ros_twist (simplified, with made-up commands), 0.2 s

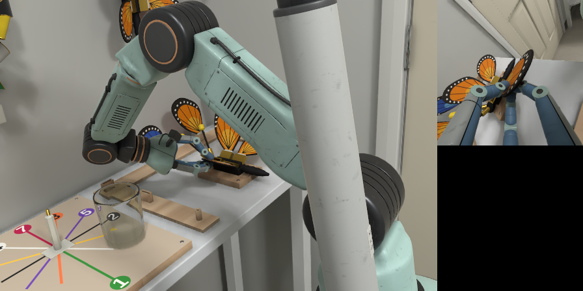R 362 -227 1009, -62 -68 -40, 6 46 -88, 0, tips 0 -9 146, 5 5 145, -5 5 145. Base. Camera -161 582 1445, 48 -79 -38, -87 -48 -9

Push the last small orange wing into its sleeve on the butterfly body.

twist: {linear: {x: 0.000, y: 0.000, z: 0.000}, angular: {x: 0.01, y: 0.01, z: 0.00}}
gripper: {position: 0.009}
thumb: {thumb_x: 0.000, thumb_y: 0.000, thumb_z: 0.000}
index: {index_x: 0.000, index_y: 0.000, index_z: 0.000}
middle: {middle_x: 0.000, middle_y: 0.000, middle_z: 0.000}
cmd_vel: {linear: {x: 0.000, y: 0.000}, angular: {z: 0.00}}
